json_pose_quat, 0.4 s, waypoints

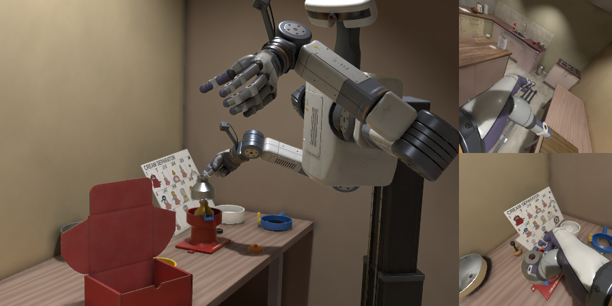R 345 -510 254, 70 -6 -71, -10 -99 -1, 18, tips 15 23 124, 16 67 125, 7 45 63, -10 42 56, -22 41 51. L 448 512 626, 87 16 -46, 19 -98 1, 96, tips 15 12 123, 21 -106 124, 4 -106 125, -13 -107 122, -28 -104 102. Base. Camera 596 1618 723, -15 -97 -18, -99 15 3
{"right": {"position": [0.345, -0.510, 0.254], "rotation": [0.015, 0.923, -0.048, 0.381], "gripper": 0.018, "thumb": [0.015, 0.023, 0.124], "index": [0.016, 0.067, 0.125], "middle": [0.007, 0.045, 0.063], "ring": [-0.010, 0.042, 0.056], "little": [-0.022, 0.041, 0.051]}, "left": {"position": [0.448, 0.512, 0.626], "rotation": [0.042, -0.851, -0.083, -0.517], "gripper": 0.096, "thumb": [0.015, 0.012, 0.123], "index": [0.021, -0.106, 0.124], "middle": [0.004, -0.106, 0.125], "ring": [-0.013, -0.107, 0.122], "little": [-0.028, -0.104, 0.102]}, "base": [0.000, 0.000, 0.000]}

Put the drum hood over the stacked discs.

{"right": {"position": [0.331, -0.556, 0.254], "rotation": [0.031, 0.920, -0.081, 0.382], "gripper": 0.003, "thumb": [0.018, 0.047, 0.117], "index": [0.019, 0.044, 0.117], "middle": [0.007, 0.044, 0.063], "little": [-0.021, 0.041, 0.052]}}
